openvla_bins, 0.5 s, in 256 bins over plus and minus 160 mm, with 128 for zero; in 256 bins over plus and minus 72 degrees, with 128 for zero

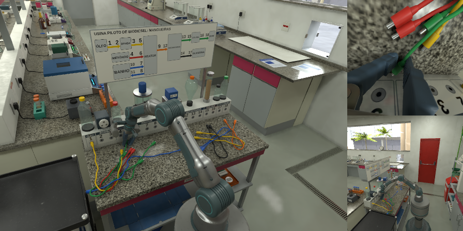R -312 183 1421, -30 80 52, -88 -2 -48, 19. Base. Camera 962, 4 -83 -55

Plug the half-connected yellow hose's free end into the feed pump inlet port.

127 127 127 129 128 128 118 128 128 128
